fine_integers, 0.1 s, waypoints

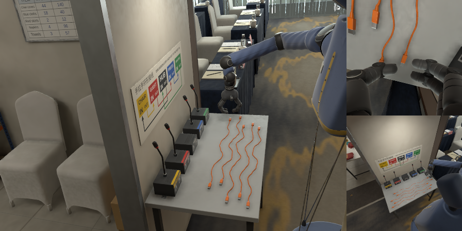R 609 -522 68, 2 -5 -100, 99 13 1, 28, tips 0 -26 159, 15 25 160, -15 25 160. Base. Camera 531 1491 1085, 21 -87 -45, -98 -18 -10
60864,-52204,6832,20402,23247,-457,2841,0,-2601,15869,1517,2490,15983,-1517,2490,15982,0,0,0

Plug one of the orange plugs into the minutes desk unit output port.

61085,-51825,6388,20351,23158,-747,2865,0,-2582,15865,1517,2548,16007,-1517,2548,16007,-1,59,-4
